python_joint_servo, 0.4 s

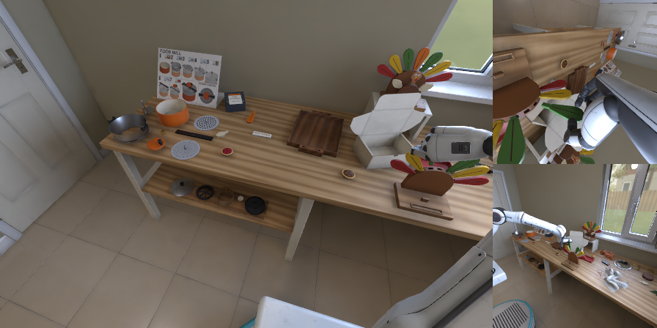R joints 36 35 78 40 71 153, 775 -289 1068, 86 -15 -49, -4 93 -35, 19, tips 24 38 155, 24 93 157, 9 64 89, -14 60 80, -31 59 72. Torso joints 532. Base. Camera 19 177 1600, 66 19 -72, 28 -96 0
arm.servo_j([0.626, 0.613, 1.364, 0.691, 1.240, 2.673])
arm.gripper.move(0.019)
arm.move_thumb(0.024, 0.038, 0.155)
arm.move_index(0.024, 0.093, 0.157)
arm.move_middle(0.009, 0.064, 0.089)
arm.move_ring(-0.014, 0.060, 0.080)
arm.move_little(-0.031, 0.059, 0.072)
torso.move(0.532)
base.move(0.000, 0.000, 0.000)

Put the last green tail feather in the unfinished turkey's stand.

arm.servo_j([0.635, 0.645, 1.361, 0.703, 1.230, 2.634])
arm.gripper.move(0.004)
arm.move_thumb(0.025, 0.052, 0.150)
arm.move_index(0.026, 0.079, 0.151)
arm.move_ring(-0.014, 0.060, 0.079)
